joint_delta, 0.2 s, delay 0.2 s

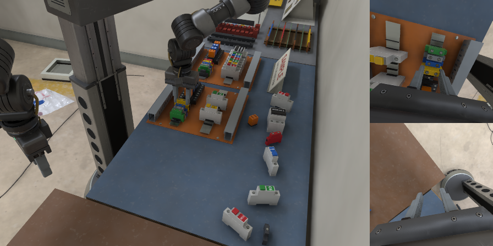R joints 93 80 -120 130 -69 -16 -126, 301 -459 173, 0 0 -100, -99 13 0, 42. L joints 74 1 -122 116 -67 -29 134, 292 68 63, 0 0 -100, -94 -34 0, 35. Torso joints 921. Base. Camera 855 -594 712, -48 58 -66, 77 64 1

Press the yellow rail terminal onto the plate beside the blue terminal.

R500500500500500500500500 L480504492474514488470488 B500500500
